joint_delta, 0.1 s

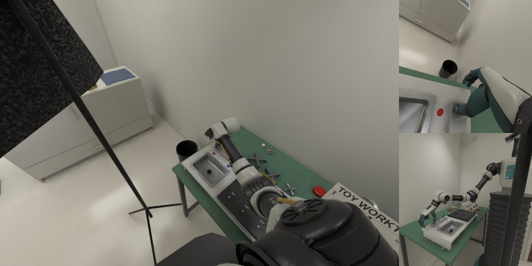R joints 22 24 75 21 -62 3, 551 -426 909, 0 0 -100, 99 -15 0, 55, tips 21 9 124, 24 79 125, 7 79 125, -10 40 66, -21 39 59. Torso joints 462. Base. Head -30 44. Camera 61 -44 1568, 62 -36 -70, -50 -87 0

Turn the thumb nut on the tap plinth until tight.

R517533467600510378490t494510500i500500500m500500500r500499499l501500499 B500500500 E501500
